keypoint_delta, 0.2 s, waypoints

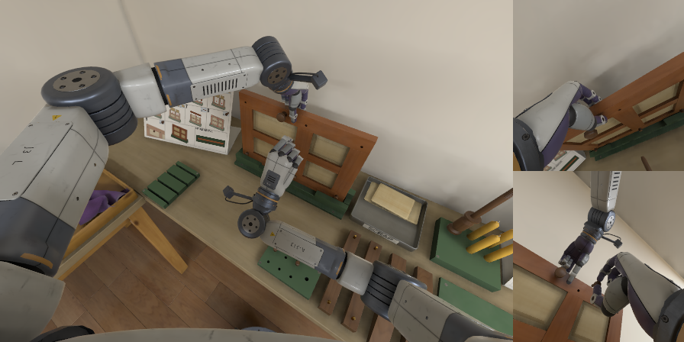R 91 399 424, 55 1 83, 1 -100 1, 2, tips 18 34 107, 18 57 108, 6 45 63, -10 43 55, -22 42 51. L 115 385 533, 10 100 1, -54 6 -84, 18, tips 15 -35 126, 22 -68 128, 3 -68 129, -10 -40 66, -22 -39 59. Base. Head 4 50. Camera 697, 0 77 64, 100 0 0

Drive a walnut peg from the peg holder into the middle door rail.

R508501511499493501498502500t501509495i502491495m500500500r500500500l501500500 L500501500508499512492500488t501475491i499512497m501513496r500500499l500500500 B500500500
